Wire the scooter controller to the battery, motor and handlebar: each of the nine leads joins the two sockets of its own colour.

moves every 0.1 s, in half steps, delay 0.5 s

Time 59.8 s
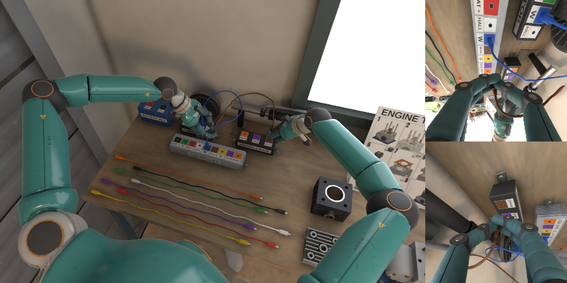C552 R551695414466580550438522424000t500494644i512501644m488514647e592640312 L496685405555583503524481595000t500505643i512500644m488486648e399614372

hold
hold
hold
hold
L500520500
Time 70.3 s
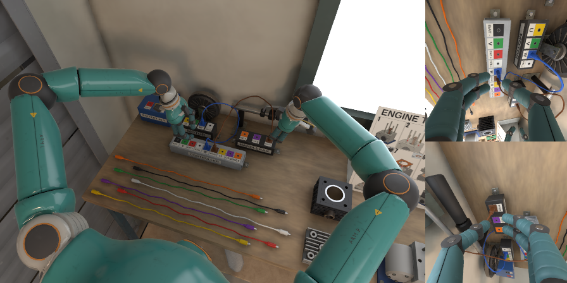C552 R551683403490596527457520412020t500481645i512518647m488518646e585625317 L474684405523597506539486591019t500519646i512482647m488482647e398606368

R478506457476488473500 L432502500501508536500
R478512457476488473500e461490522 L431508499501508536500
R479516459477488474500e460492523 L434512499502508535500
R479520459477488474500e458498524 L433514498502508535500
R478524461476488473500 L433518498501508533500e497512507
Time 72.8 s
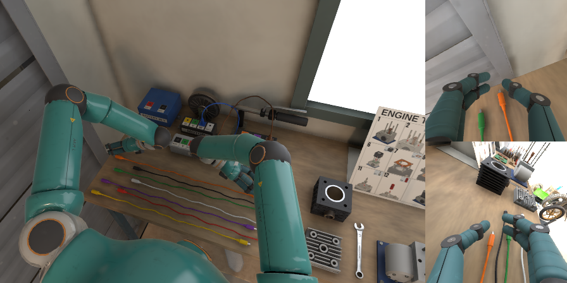C552 R534707364581550469492457410020t500481645i512518647m488518646e531634340 L406708406417550524548543576019t500519646i512482647m488482647e408622376

R491536497i500501500 L507534493
R493532497t500498501i500501501m500501501 L505532497
R497526499e487518499 L502526499
R500522500 L500520500
L500514500
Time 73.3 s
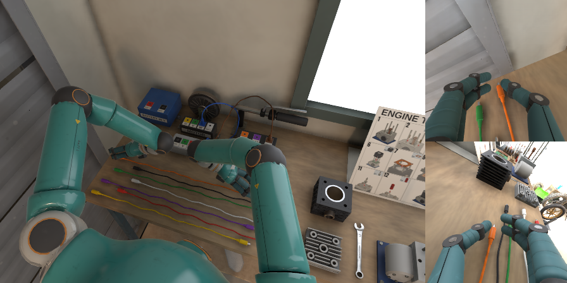C552 R531713363581550470493457410013t500485645i512515646m488515646e528639340 L408713403417550524548543577016t500517646i512483647m488484647e411626377

R498512497t500497501
Rt500495502 Lt500504501
Lt500506502
Rt500499502i500495500m500495500 L498510494t500500502i500504500m500505500
R498514497t500501502 L498512494t500499502i500505500
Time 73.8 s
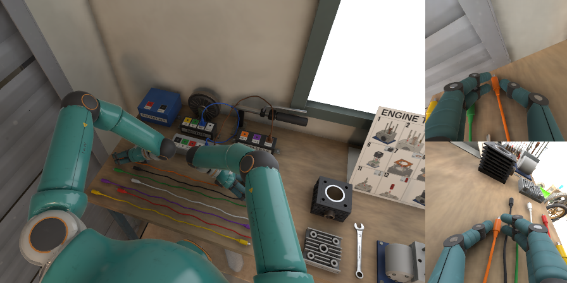C552 R531718363582550470493458410013t500486644i512516647m488516647e526643340 L409718403417550525548542577013t500514644i512484647m488484647e413630378

R498516497t500502502i500494500m500494500 L498516494t500498502i500505500m500505500
R498516494t500499502i500494500m500499500 L498516497t500504502i500505500m500501500
R498518494t500495502i500494500 L497516495i500505500m500501499
Ri500494500m500498499 L495518493i500505500
R498518494t500502500i500496498m500492497 Li500505500
Rt500512495i500489494m500483494 Lt500499500i500504498m500507498
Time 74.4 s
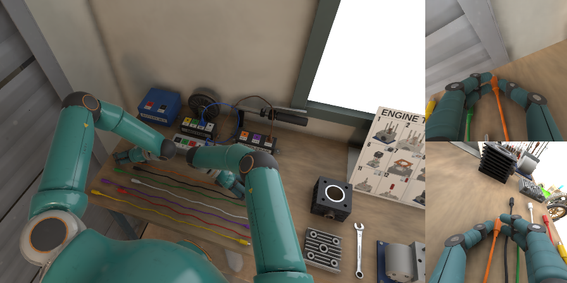C552 R531719364582549470493458409006t500490644i512512647m488514647e526644340 L410719403417550525548541577006t500510644i512487647m488486647e413630378

Rt500521488i500483490m500475489 Lt500488495i500511494m500515494
Rt500523486i500483490m500474488 Lt500479488i500517490m500523490
Rm500473488 Lt500478486i500517490m500525488
Li500514492m500525489
Ri500487492 Lt500481488
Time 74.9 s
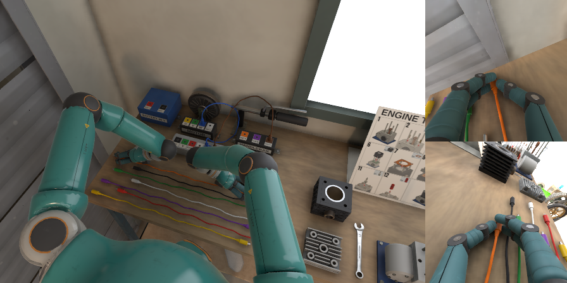C552 R531719364582549470492458410000t500493643i512504646m488515647e526644340 L410719403417549526548541577002t500508643i512493647m488484647e414631378

R497514495 L498512494
R495500496 L501494494
R493484497503502505500 L505472497498498494500
R496466501511506509500 L509446503503494486500
R499452503517512515500t500515492i500490495m500477490 L513434505502490479500t500486492i500509495m500521491
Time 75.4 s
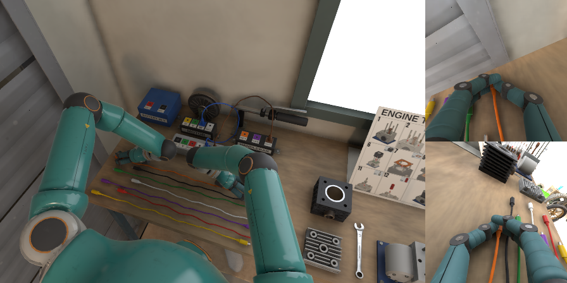C552 R531719364582549470493457410000t500496642i512500643m488515647e526645340 L409719403417549525548543577000t500504641i512500643m488485647e414631378

R499450506521516520500t500510495i500495497m500482492e543432495 L517432508501488473500t500491496i500505498m500516494e455440477
R498448508522516521500t500506498i500498499m500485494e546430490 L522430514501488470500t500495498i500502499m500513495e455442473
R501444509523516523500e550432488 L522428519502488467500i500502499
R501444509523518523500 L525430519502488467500t500493497
R501446509523518523500t500508496i500496498 L528432520503486469500
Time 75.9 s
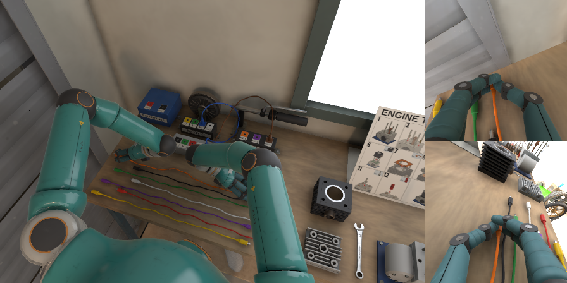C552 R530714364578555470492461408000t500496642i512500643m488515648e531637340 L411712403420555522549539578000t500504641i512500643m488485647e407622376

R502448511521516524500 L530434523501486470500
R505448511523516523500 L531434524500488468500
R506448513522518521500 L533436526502488467500
R506448513522518521500e546458468 L534440525503488469500
R505448514523516523500e550458463 L538440527503488469500
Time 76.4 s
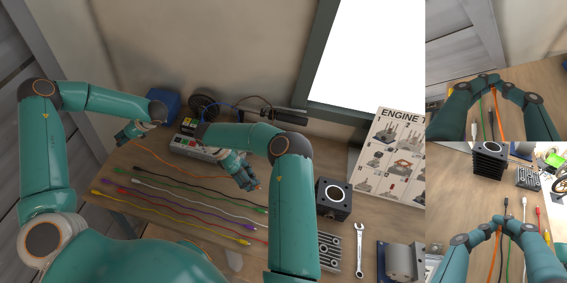C552 R529700366560575473483479404000t500495643i512502644m488515648e544619336 L418693407437576515549524584000t500505643i512499644m488485647e395610369

R507450514523516523500e550466463 L541442528500488468500
R509450516523518523500 L544444528502488467500
R509454516523518523500 L545452527503488469500
R510448518523516523500 L548450528503488469500
R510452518522516521500 L551456525500488468500
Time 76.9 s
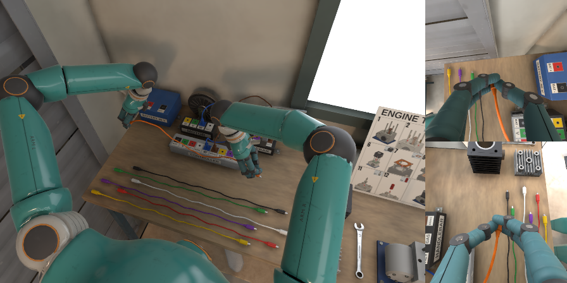C552 R530685370539591484471496405000t500495643i512501644m488515648e559607327 L428675414461591510543509590000t500505643i512499644m488485647e391605365

R511452519522516521500 L556460525502488467500
R510452522523518523500e536484461 L560464524502486467500e519494504
R511454524523518523500 L561468521503486469500
R511456524523516523500 L564472519503488469500
R511456526525516522500 L569480518502488467500
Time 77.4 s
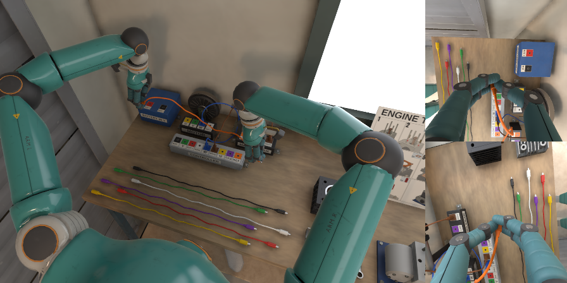C552 R532671375517598501455508411000t500495643i512501644m488515648e571601317 L441661421489599508533496594000t500505643i512499644m488485647e393604365

R512460531525518522500 L572490516502488467500
R509466535523516523500 L572496513503488469500
R504482538523516523500 L572502509503488469500
R498498543522516521500e514510493 L574508505502488467500
R487524538520514518500e508512502 L577516503501490473500t500490495i500505498m500514495
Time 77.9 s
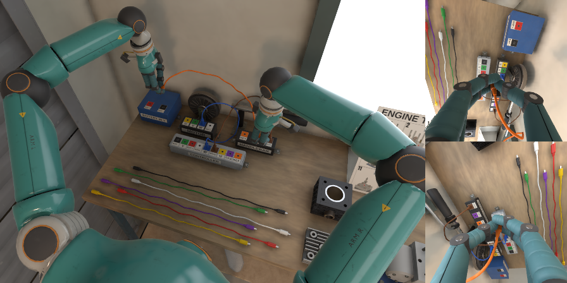C552 R534658381498598521439516422000t500495643i512501644m488515648e581599307 L459651427518598510518487597000t500505643i512499644m488485647e398604367

R479544529515510514500 L582526499501492480500
R475560520507506507500t500510495i500495498m500484494 L589538495t500492496i500504498m500513495
R473566516t500509495i500496498m500485494 L592544493
R471568510 L589552492502500499500m500513495
R473568507t500509496e484514526 L584560488
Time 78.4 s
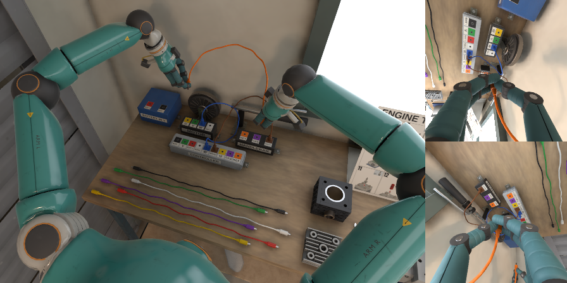C552 R535652392484589543425517437000t500495643i512501644m488515648e586601304 L480651429544589514502483599000t500505643i512499644m488485647e401607369

R475570503 L579566487e562520513
R477570501 L573572486
R480570499 L566578486
R484570499 L554586487
R489564498 L539580490
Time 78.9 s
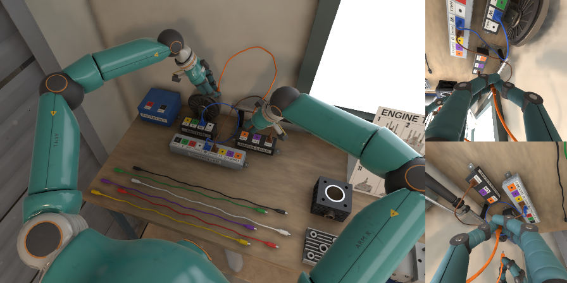C552 R528669397482586548421516440000t500495643i512502644m488515648e583607310 L504663427549586516499483598000t500505643i512499644m488485647e416612374

R493554497 L525572495
R495544496 L513560498
R496532498 L506546498
R499518498 L502524499
hold
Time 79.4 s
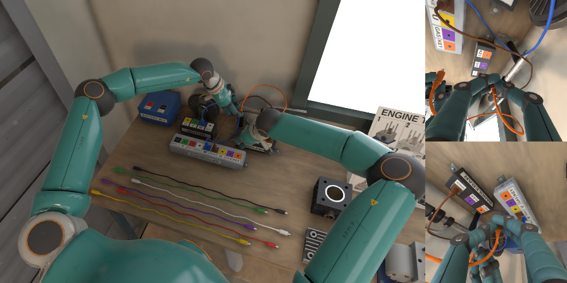C552 R522688397482586548422516440000t500495643i512502644m488515648e581614317 L522684423549586516499483598000t500505643i512499644m488485647e430621376

hold
hold
hold
hold
R501498502
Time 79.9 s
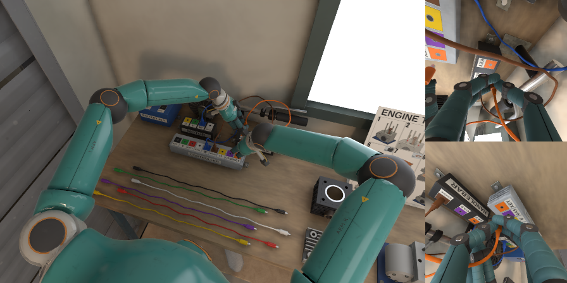C552 R521697396481586548422516440000t500495643i512502644m488515648e581618318 L524696422550585516499483598000t500505643i512499644m488485647e432626377

Re496492501 L500498500
R500498500
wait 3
R498508501501500502500 L503510501496500498500
R496516501501500504500 L503522501493500497500
R497522499 L501528502493500497500
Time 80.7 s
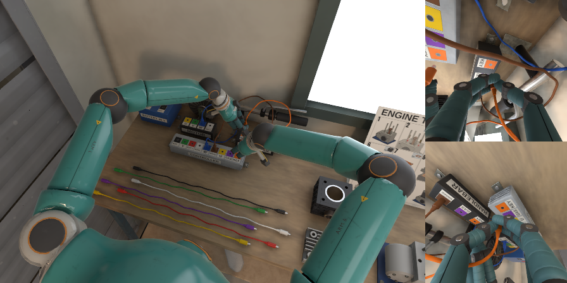C552 R521697396482586548422516440000t500495643i512502644m488515648e580617318 L524696422550585516499482598000t500505643i512499644m488485647e432626377

R500522500 L501524502
R499520498498500501500 L500520500
R499516498 L500514500
R500514500 L500514500
R500516500 L500516500
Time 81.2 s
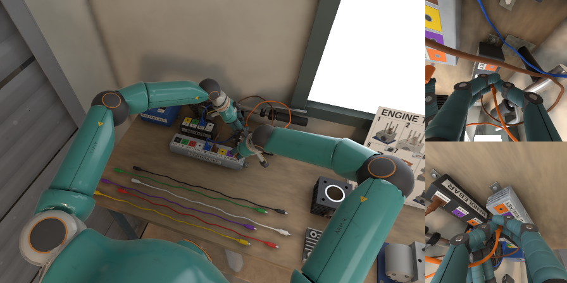C552 R521699397480585548421515440000t500495643i512502644m488515648e580619319 L525700422551585513499486599000t500505643i512499644m488485647e433630377

R500512500 L500512500
Rt500512494i500494497m500483494 Lt500490495i500505498m500514495
Rt500514492i500491496m500481493 Lt500487494i500507497m500516494
Rt500517490i500489494m500479491 Lt500485492i500509496m500518493
Rt500519488i500488493m500476489 Lt500483490i500511494m500521491
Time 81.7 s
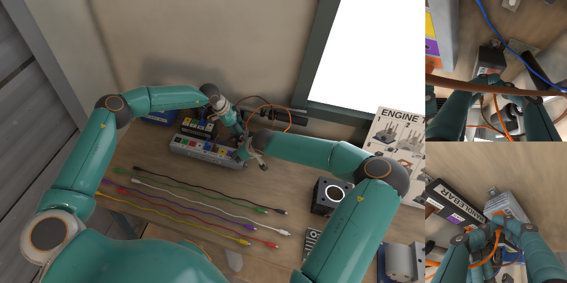C552 R520704397479585548421514440000t500495643i512502644m488515648e580621320 L525704422551585513498486599000t500505642i512499644m488485647e433632378

Rt500521487i500486492m500474488 Lt500481488i500513493m500523490
Rt500521486m500473487 Lt500479486i500514491m500525488
Ri500486492 Li500514492
Lm500526488
Lt500480487
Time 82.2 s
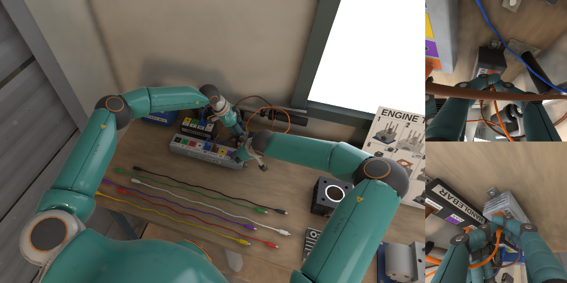C552 R520704396479585548421514440000t500496642i512500644m488515648e580622320 L525704422551585513498486599000t500504642i512499644m488485647e433633378

R506506501 L497506499
hold
R507514503 L497512502
R507520503 L498518504
R507520500t500519488m500472487 L498520504
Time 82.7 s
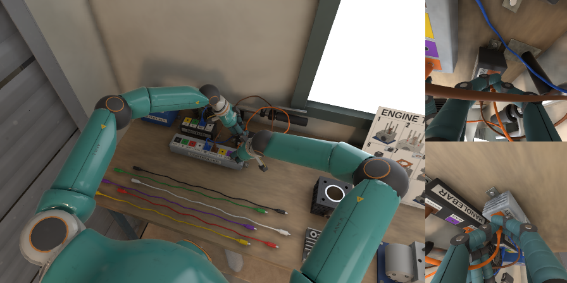C552 R520704396479585548421514440000t500497641i512500643m488515648e580622320 L525704422551585513498486599000t500503641i512500643m488485647e433633378

R507518500
hold
hold
R507510503t500510495i500493497m500485495 L498510501t500490495i500507497m500514495
R507504503t500501500i500499500m500499500 L498504501t500500501i500501500m500501500
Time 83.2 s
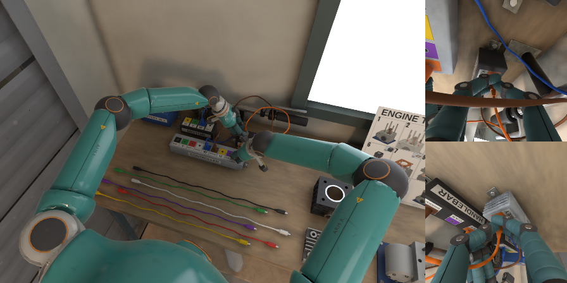C552 R520705397478585548421514440000t500498641i512500643m488515648e581622320 L525705422552584513498486599000t500503641i512500643m488485647e433634378

R507502503t500499500i500501500m500501500 L499502503t500501500i500499500m500499500
R506502501t500498499i500502499m500502499 L499502503t500502500i500498500m500497500
R500494500501500494500t500497499i500503499m500503499 L502494499503500505500t500503499i500497499m500497499
R494484499502500489500t500494501i500510501m500504499 L504484495509500506500t500506501i500490501m500497499
R489478498502500489500t500491503i500512502m500502499 L504480492510500508500t500508502i500488502
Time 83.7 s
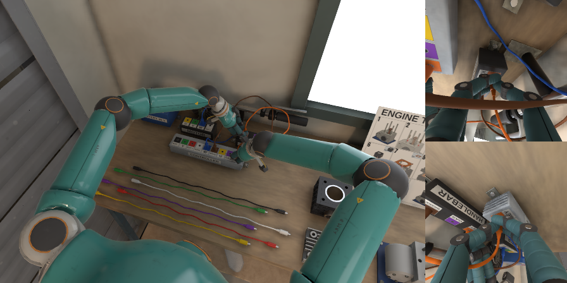C552 R521704397479585548421514440000t500497642i512501644m488516649e581622320 L525705422552585512498486599000t500504642i512500644m488484648e433633378

R489480495502500489500t500491503i500511502m500498499 L504482492509500506500t500509503i500489503m500502500
Rt500493503i500507502m500496499 L504490495505500504500i500493502m500503500
R498498501 Lt500504502i500496501
Ri500502501 Lt500502501
R500500500
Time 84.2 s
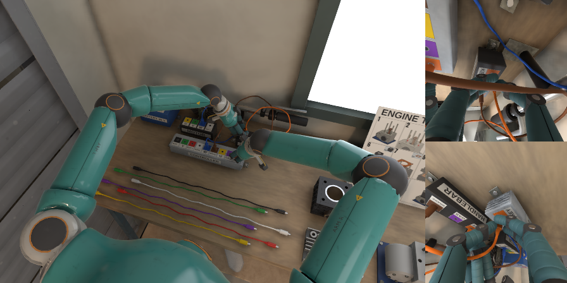C552 R520702397484586548422519440007t500490643i512509644m488521648e579620321 L525702422548586517499482598007t500510643i512491645m488480647e434629377

Rt500504500i500497500m500496500 Lt500496500i500504500m500505499
R503500501t500505500i500496500m500495500 L498502501m500506499
R502502503497500499500t500505500i500495500m500495500 Lt500495500i500504500m500506500
Rt500505500i500495500m500495500 L498502501t500496500i500505500m500505500
R500502500t500505500i500495500m500495500 L498502501502500499500t500496500m500505500
Rt500505500i500495500m500495500 Lt500496500i500505500m500505500
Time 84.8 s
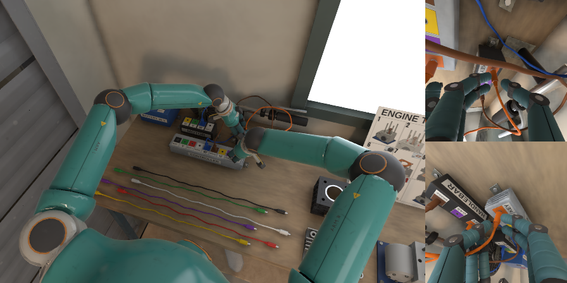C552 R519700396486586549423522440016t500483646i512516646m488517647e578618321 L525701421547586519499479598016t500517645i512484646m488483647e435627377

Rt500505500i500495500m500494500 Lt500496500i500505500m500505500
R499502498t500500499i500495500m500499500 L497502499t500496500i500505500m500500499
R498506497t500499499i500495500 L497504499t500492496i500505497m500507496
R498510497i500495500m500500499 L497508499t500484491i500510494m500514493
R501512497t500506498i500498499m500495498e497500502 L497512499t500476486i500516491m500522490
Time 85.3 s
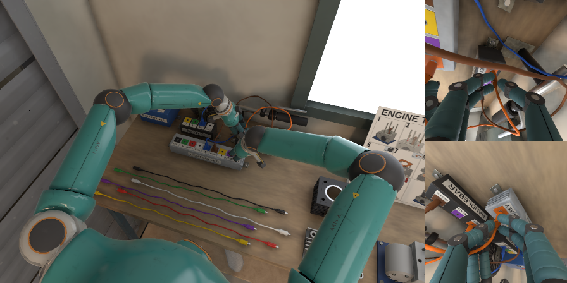C552 R520700397487587548423521440001t500491646i512509647m488510647e577618321 L525701421547586519499479598002t500510645i512491647m488491647e434627377

R502512499t500515493i500492495m500488495 L496516501t500478487
R502516499t500513495i500494496m500489496 L497520502499500503500
R502522499t500508497i500498499m500493498 L497526502t500481489
R504528499t500505498i500501500m500494498 L496532501i500512494
R504532499 L494532502
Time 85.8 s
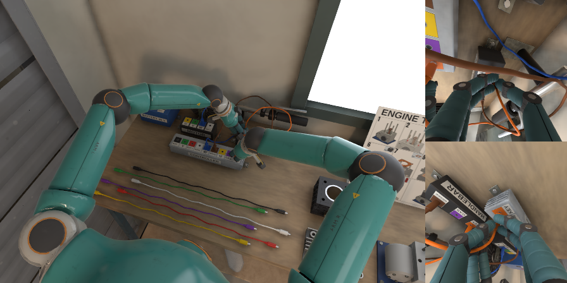C552 R520701396487587548423521440000t500490645i512502647m488509647e577618321 L525701421547586519499479598000t500505644i512498644m488491646e434627377

R504536499 L494536502
L494538502
hold
hold
R506516501t500505499i500501500m500496499 L495522503t500484490i500510495m500519491
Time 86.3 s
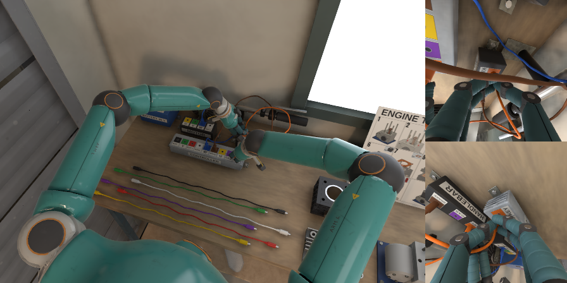C552 R520703395486586549423522440000t500492645i512502645m488508647e577619321 L525702421548585520499478597000t500503643i512499644m488491647e434628377

R506506501t500499500i500506501m500501500 L497508502t500495496i500500499m500508495
R506504501t500493500i500512501m500507500 L496504501t500509501i500489502m500496499
R503504501t500491501i500513501m500508500 L497502502t500514502i500485502m500492499
R501500502t500490501m500509500 L499496503i500487503m500491501
R499494503t500495501m500507501 L506492501m500492501
